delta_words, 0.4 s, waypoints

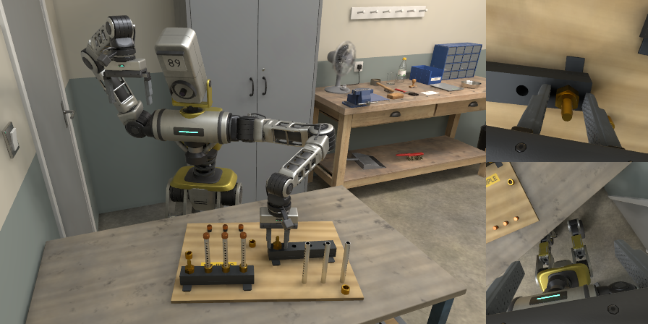R -347 297 1062, 0 100 0, -99 0 15, 110. L 102 705 881, 0 100 0, -100 0 3, 40. Base. Camera 770, 0 43 90, 100 1 0

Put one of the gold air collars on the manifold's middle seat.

L left 8 up 30 ccw 4 B500500500
